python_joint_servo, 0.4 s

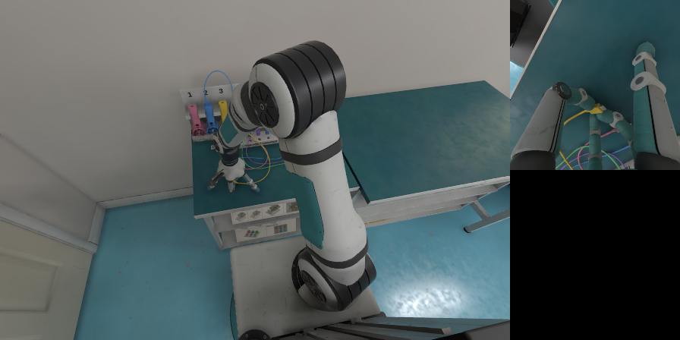R joints -24 27 120 0 33 37, 465 184 12, -1 0 -100, 98 -21 -1, 10, tips 0 -13 132, 94 -30 144, 5 10 131, -8 12 133, -98 -32 141. Torso joints 622. Base. Head -10 56. Camera 12 176 756, 55 -10 -83, -17 -99 0
arm.servo_j([-0.424, 0.476, 2.101, 0.003, 0.572, 0.637])
arm.gripper.move(0.010)
arm.move_thumb(0.000, -0.013, 0.132)
arm.move_index(0.094, -0.030, 0.144)
arm.move_middle(0.005, 0.010, 0.131)
arm.move_ring(-0.008, 0.012, 0.133)
arm.move_little(-0.098, -0.032, 0.141)
torso.move(0.622)
base.move(0.000, 0.000, 0.000)
head.move(-0.172, 0.973)

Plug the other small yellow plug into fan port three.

arm.servo_j([-0.424, 0.484, 2.103, 0.004, 0.558, 0.634])
arm.gripper.move(0.012)
arm.move_thumb(0.000, -0.014, 0.132)
arm.move_index(0.095, -0.030, 0.144)
arm.move_middle(0.005, 0.011, 0.131)
arm.move_ring(-0.008, 0.013, 0.133)
arm.move_little(-0.099, -0.032, 0.141)
